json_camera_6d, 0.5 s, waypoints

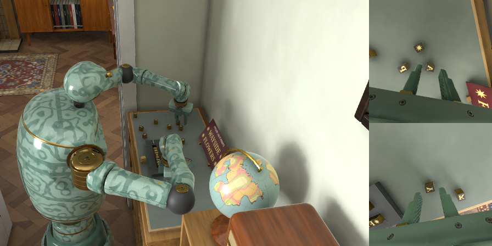R -62 253 1437, -5 81 58, 2 58 -81, 35. L -17 -10 1799, 1 71 71, 94 24 -25, 35. Base. Camera 1941, 5 -82 -58
{"right": {"position": [-0.062, 0.253, 1.437], "rotation": [0.998, 0.031, 0.049, 0.022, 0.580, -0.814], "gripper": 0.035}, "left": {"position": [-0.017, -0.010, 1.799], "rotation": [0.348, -0.666, 0.660, 0.937, 0.242, -0.250], "gripper": 0.035}, "base": [0.000, 0.000, 0.000]}

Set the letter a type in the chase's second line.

{"right": {"position": [-0.062, 0.253, 1.437], "rotation": [0.998, 0.031, 0.049, 0.022, 0.580, -0.814], "gripper": 0.035}, "left": {"position": [-0.016, -0.010, 1.803], "rotation": [0.348, -0.521, 0.780, 0.936, 0.243, -0.255], "gripper": 0.035}, "base": [0.000, 0.000, 0.000]}
